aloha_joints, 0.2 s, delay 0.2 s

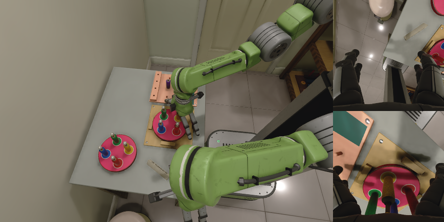R joints -30 -5 45 48 34 -108 -60, 450 15 10, -1 0 -100, -56 83 0, 126, tips 18 -99 128, 18 102 129, -18 101 129, -18 -102 129. L joints 21 -29 79 59 125 141 -144, 426 331 164, -1 0 -100, 37 -93 0, 126, tips 18 74 147, 18 -74 147, -18 -74 147, -18 74 147. Torso joints 800. Base. Camera 468 393 696, 6 -51 -86, -99 -11 -1
[0.365, -0.509, 1.378, 1.038, 2.183, 2.460, -2.515, 1.00, 0.018, 0.074, 0.147, 0.018, -0.074, 0.147, -0.018, -0.074, 0.147, -0.018, 0.074, 0.147, -0.522, -0.082, 0.789, 0.836, 0.600, -1.879, -1.044, 1.00, 0.018, -0.099, 0.128, 0.018, 0.102, 0.129, -0.018, 0.101, 0.129, -0.018, -0.102, 0.129, 0.800, 0.000, 0.000, 0.000]

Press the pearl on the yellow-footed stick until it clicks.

[0.364, -0.503, 1.375, 1.033, 2.183, 2.460, -2.514, 1.00, 0.018, 0.074, 0.147, 0.018, -0.074, 0.147, -0.018, -0.074, 0.147, -0.018, 0.074, 0.147, -0.521, -0.079, 0.754, 0.832, 0.574, -1.825, -1.070, 1.00, 0.018, -0.101, 0.126, 0.018, 0.102, 0.129, -0.018, 0.102, 0.129, -0.018, -0.102, 0.129, 0.800, 0.000, 0.000, 0.000]
